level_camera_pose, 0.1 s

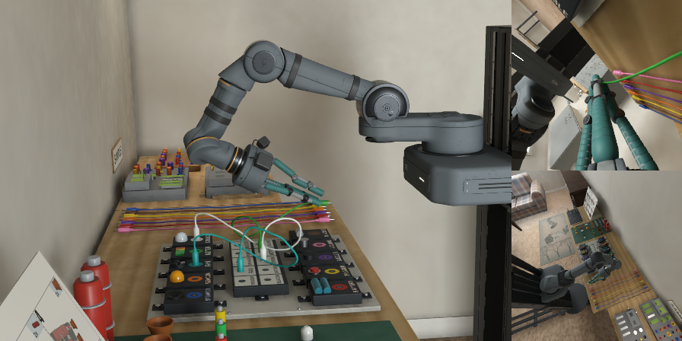R 127 442 1709, 88 47 11, -47 88 -8, 15. Camera 515, -1 21 98, 100 3 0
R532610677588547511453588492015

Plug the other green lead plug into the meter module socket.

R528599674583555512447583486000
